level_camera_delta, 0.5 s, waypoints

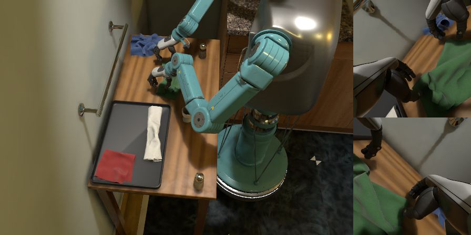R -54 1063 1139, 0 100 -1, -99 0 11, 38, tips 15 20 124, 21 73 125, 4 74 125. L -70 1059 961, 0 100 0, 93 0 -38, 39, tips 15 -20 124, 21 -74 125, 4 -74 125. Base. Camera 1107, 0 81 59, 100 0 0

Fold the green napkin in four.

R496529499501502500501t500500500m500499500 L496528503500501501500t500501501i500500500m500500500 B500500500
